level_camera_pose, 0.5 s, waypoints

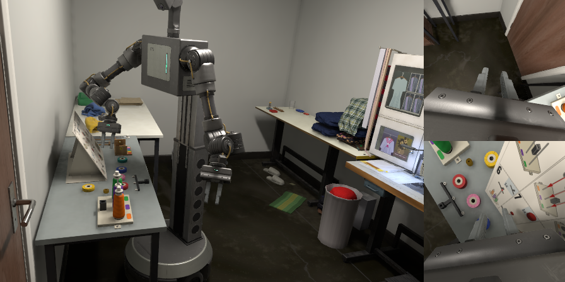R -495 599 1594, -1 91 -42, -100 0 3, 34. L 50 565 1038, -10 77 -63, -99 0 16, 28. Base. Camera 750, 3 31 95, 100 -9 0
R376650649499591458400500503034 L512641510490577437401500516028 B500500500

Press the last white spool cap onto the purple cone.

R377650648 L513641510489577437401500517028 B500500403
